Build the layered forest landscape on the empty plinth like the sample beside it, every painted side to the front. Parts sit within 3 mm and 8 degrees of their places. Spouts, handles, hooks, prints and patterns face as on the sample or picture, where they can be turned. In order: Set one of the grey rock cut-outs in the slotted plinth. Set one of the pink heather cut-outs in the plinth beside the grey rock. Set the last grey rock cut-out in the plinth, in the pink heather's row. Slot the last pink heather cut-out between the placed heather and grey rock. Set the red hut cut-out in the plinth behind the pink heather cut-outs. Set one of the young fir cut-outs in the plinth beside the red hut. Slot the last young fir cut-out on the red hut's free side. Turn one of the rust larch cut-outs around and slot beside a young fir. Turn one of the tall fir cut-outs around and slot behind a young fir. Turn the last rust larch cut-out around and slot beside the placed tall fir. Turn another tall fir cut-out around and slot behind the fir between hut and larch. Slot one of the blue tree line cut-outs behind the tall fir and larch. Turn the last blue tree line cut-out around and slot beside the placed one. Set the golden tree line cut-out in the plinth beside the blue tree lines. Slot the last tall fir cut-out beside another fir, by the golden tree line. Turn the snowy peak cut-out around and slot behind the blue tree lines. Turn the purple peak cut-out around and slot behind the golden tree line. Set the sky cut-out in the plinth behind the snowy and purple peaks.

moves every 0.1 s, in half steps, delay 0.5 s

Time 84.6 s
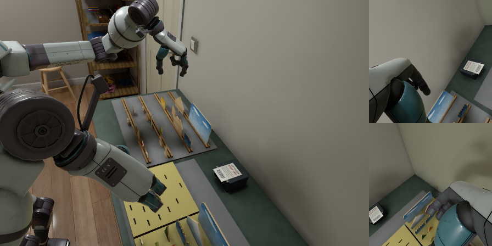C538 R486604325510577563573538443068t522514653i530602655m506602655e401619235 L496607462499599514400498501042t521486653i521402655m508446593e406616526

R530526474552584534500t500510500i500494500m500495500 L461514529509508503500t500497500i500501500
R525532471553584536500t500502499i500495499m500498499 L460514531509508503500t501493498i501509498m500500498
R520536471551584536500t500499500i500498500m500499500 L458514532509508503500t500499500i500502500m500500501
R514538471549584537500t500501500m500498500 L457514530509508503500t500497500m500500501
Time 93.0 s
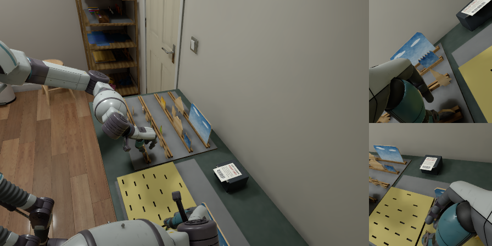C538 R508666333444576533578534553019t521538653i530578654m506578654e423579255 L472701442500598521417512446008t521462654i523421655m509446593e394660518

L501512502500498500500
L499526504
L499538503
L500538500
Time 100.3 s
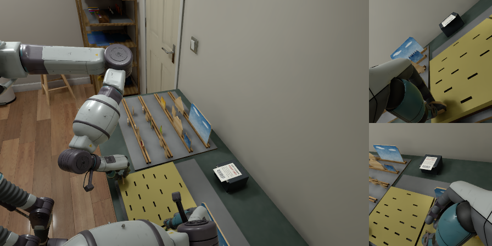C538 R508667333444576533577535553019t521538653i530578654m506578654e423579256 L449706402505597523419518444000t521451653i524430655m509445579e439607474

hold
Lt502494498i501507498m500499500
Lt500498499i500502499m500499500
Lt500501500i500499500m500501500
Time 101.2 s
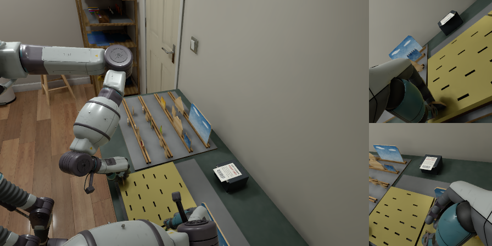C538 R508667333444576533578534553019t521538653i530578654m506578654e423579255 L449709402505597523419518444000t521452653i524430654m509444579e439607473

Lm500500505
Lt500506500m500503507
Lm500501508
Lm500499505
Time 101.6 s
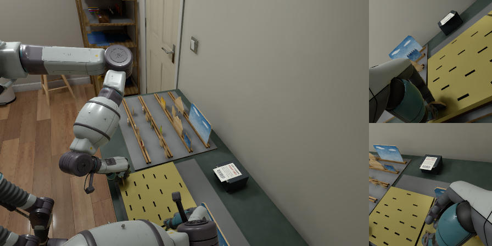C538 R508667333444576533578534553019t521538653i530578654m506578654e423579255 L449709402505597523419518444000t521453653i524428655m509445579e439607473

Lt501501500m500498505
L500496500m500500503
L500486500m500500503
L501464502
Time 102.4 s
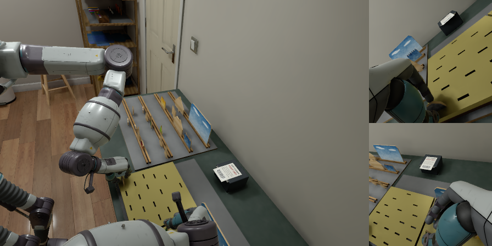C538 R508667333444576533578534553019t521538653i530578654m506578654e423579255 L449708402505597523419518444008t521462653i523422655m509446591e439607473

L523468614501506502500e444450616
L525484635499506503500e425456636
L520496645499506503500e412464641
L512500645499508503500e401470633
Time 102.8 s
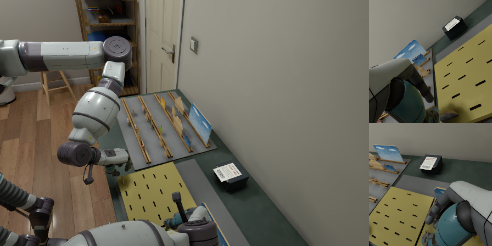C538 R508667333444576533578534553019t521538653i530578654m506578654e423579256 L451696404506597523419518444008t522462653i523422655m509446593e438600476

L506500641501508502500e395476625
L499498639501508502500e384482620
L490500635499508503500e374492613
L480500632499506503500e366500607
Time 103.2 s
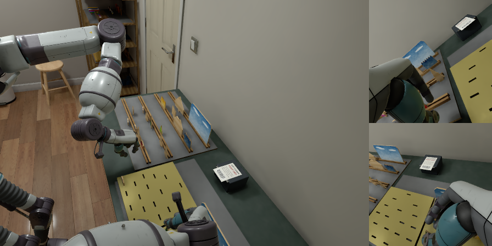C538 R508667333444576533578534553019t521538653i530578654m506578654e423579255 L455690428505597522417517448008t522462653i523422655m509446593e427589498

L477496627500506500500e359500599
L465502622501508502500e352514588
L459500618501508502500e341522581
L453500611499508503500e332532571
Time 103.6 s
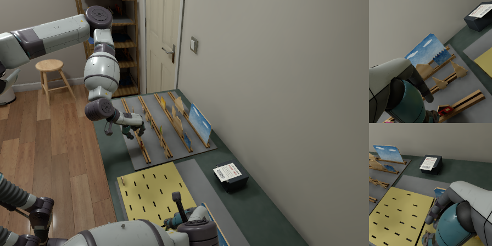C538 R508667333444576533578534553019t521538653i530578654m506578654e423579255 L456690456505597522413515453008t522462653i523422655m509446593e406583524

L449504604499506503500e328548560
L448512594500506500500e328572545
L447530584500506500500e339588527
L453546565e378574513
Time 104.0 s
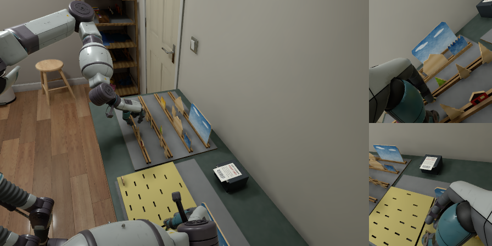C538 R508667333444576533578534553019t521538653i530578654m506578654e423579256 L451690481505598521411514457008t522462653i523422655m509446593e378584545

L468550546500502500500e427546502
L484542522
L494528508
L500510500
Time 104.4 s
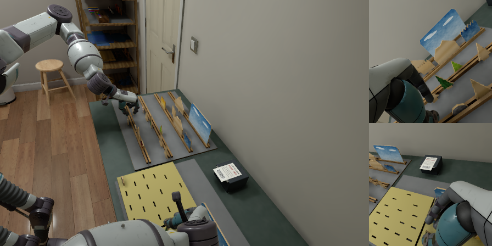C538 R508667333444576533578534553019t521538653i530578654m506578654e423579255 L440692502504598521408512462008t522462653i523422655m509446593e343594557

L500504500
hold
hold
hold
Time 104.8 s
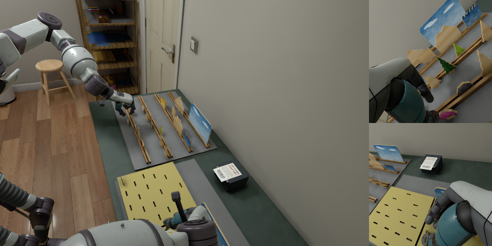C538 R508667333444576533578534553019t521538653i530578654m506578654e423579256 L434701510504598520408512463008t522462653i523422655m509446593e326605559

L501514496501502502500
L500528494e516504499
L501540496500502500500e520510498
L500542500e516516497
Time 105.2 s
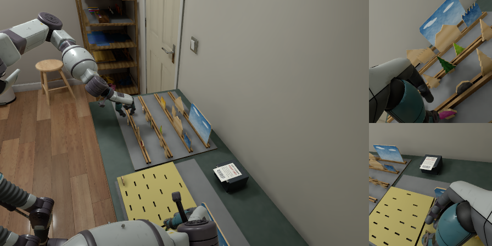C538 R508667333444576533578534553019t521538653i530578654m506578654e423579256 L434702510504598520408512463008t522462653i523422655m509446593e326605559

L500534500
L500522500
L502510499
L500504500
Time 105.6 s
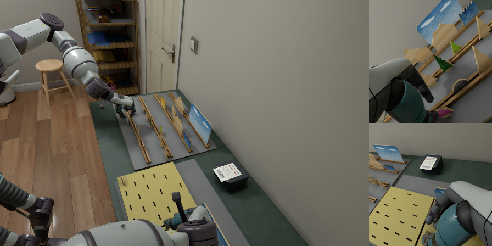C538 R508667333444576533578534553019t521538653i530578654m506578654e423579256 L434705509504598521407511464008t522462653i523422655m509446593e328605559

hold
hold
hold
Lt500498500i500502500
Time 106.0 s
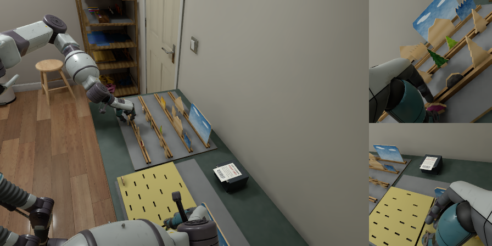C538 R508667333444576533578534553019t521538653i530578654m506578654e423579255 L434711509504598520407512464008t522462653i523422655m509446593e331607558

Lt500496500i501504500
hold
Lt500497500i501504500
Lt500497500i500504500
Lt500497500i500504500
Lt499497500i500504500
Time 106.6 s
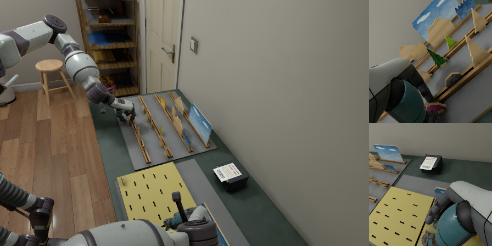C538 R508667333444576533578534553019t521538653i530578654m506578654e423579255 L434712509504598520407512464007t522462653i523422655m509446593e331607558

Lt499497500i500504500
Lt500497500i501504500
Lt500496500i500505500
Lt500499499i500502499
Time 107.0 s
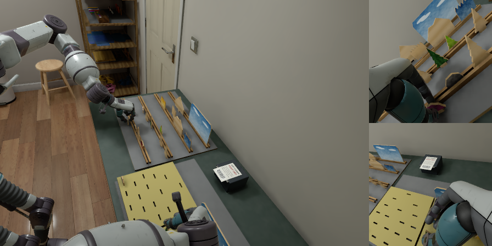C538 R508667333444576533578534553019t521538653i530578654m506578654e423579255 L434712509504598520407512464001t522458653i524427655m509446593e331607558

Lt501496499i501505498m500500498
Lt501492497i501508496m500501496
hold
L500496500t501491497i501508497m500500496
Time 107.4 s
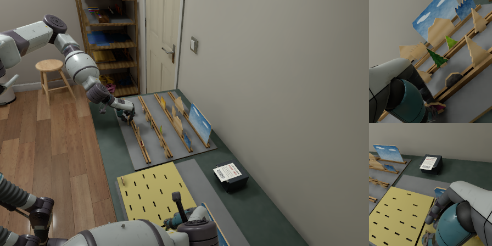C538 R508667333444576533578534553019t521538653i530578654m506578654e423579255 L434712509504598520407512464000t521454653i524431655m509446593e331607558

L500490500t501492498m500500496
L499472498m500500496
L503450495m500500496
L509428482
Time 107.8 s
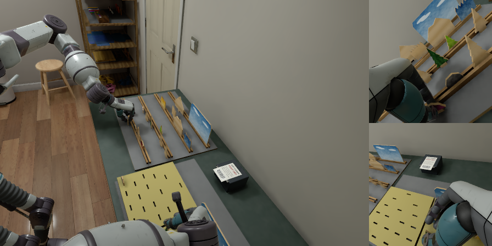C538 R508667333444576533578534553019t521538653i530578654m506578654e423579255 L434712509504598520407512464000t521454653i525433655m509446591e331607558

L520418464500498500500m500500496
L535426437500496500500
L548450412501494502500e612496490
L556472390501494502500m500499498e650498478
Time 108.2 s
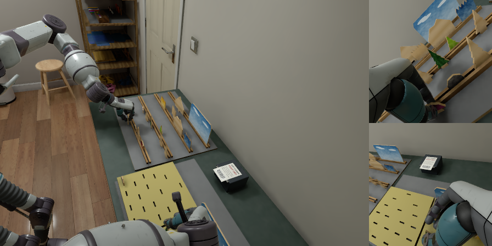C538 R508667333444576533577534553019t521538653i530578654m506578654e423579255 L434709509504598520407512464000t521453653i525432654m509447586e330607558

L557490380501492502500e671502463
L553496374502492499500e678504446
L545502371502492499500m500499499e673510436
L537500371500494500500e659510425
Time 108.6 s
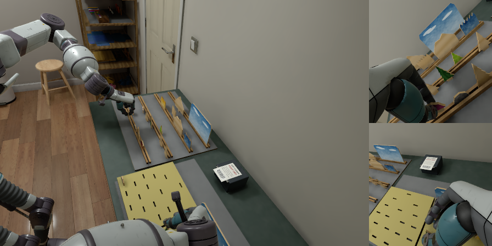C538 R507666333444576533578534553019t521538653i530578654m506578654e423579256 L438694502505598520408512463000t521453653i525432654m509446581e332605558

L532500373500494500500e650504416
L528500374500494500500e642500405
L524500369500494500500e636506393
L520500364501492502500e627518385
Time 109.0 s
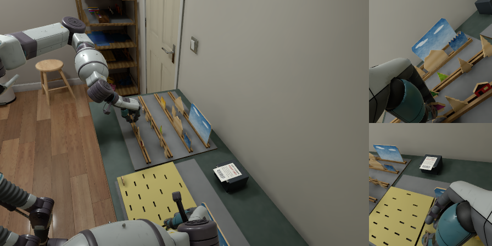C538 R508667333444576533577535553019t521538653i530578654m506578654e423579256 L448691483503598520410511459000t521453653i525432654m509445579e365605552

L516498357501492502500e618526375
L509500355500492500500e608530368
L504500352500494500500e597530361
L500502353500494500500e592496352
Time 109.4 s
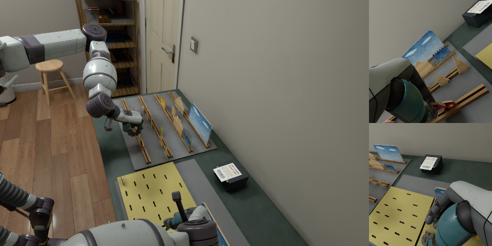C538 R508667333444576533577534553019t521538653i530578654m506578654e423579256 L456691453502598521412512454000t521453653i525432654m509445579e396607535

L495502357500494500500e587446337
L493504370499494498500e573416337
L491518396500496500500e550428359
L491536432500496500500e530460396
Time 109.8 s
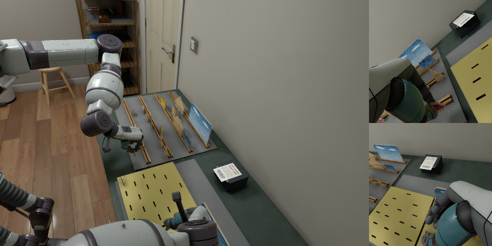C538 R508667333444576533577535553019t521538653i530578654m506578654e423579256 L459691425501598521415511449000t521453653i525432654m509445579e420611510

L496550466e515498441
L498552488e506522473
L500540500
L500522500
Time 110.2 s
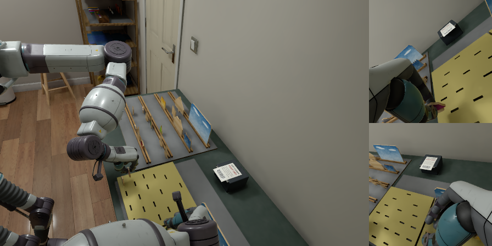C538 R508667333444576533577535553019t521538653i530578654m506578654e423579256 L458691396500598521417512446000t521453653i525432654m509445579e437604478

hold
hold
hold
hold
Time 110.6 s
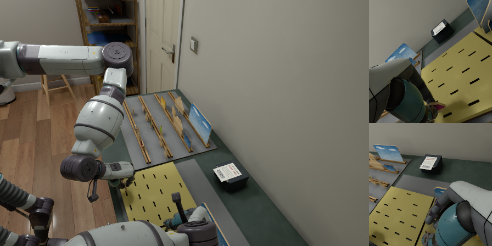C538 R508667333444576533577534553019t521538653i530578654m506578654e423579255 L457700387500598522418512444000t521453653i525432654m509445579e442601463

L503502501503498503500
L503504501506498505500
L503510501506498505500
L500514500505498503500
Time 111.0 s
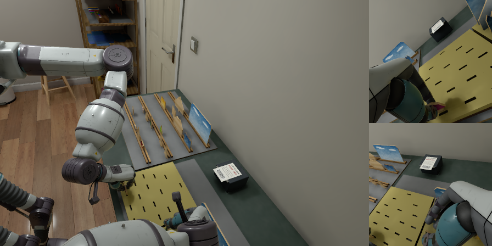C538 R508667333444576533578534553019t521538653i530578654m506578654e423579256 L457703387500598521418512444000t521453653i525432654m509445579e442603462

L500514500
L502510499
L503510501
L501512502
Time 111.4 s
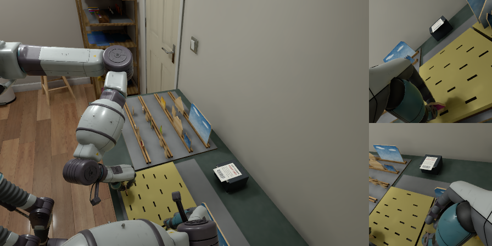C538 R508667333444576533578534553019t521538653i530578654m506578654e423579256 L457703387498597523418512444000t521453653i525432654m509445579e442603462

L498516501
L498522501e501508491
L500518500e501506496
hold
